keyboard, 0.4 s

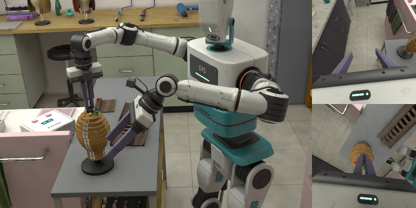R -306 723 1463, 0 100 0, 90 0 43, 10. L -175 668 1069, -70 71 -7, -9 1 100, 91. Base. Camera 994, -2 45 89, 100 6 0

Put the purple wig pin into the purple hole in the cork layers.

R> r10 z15
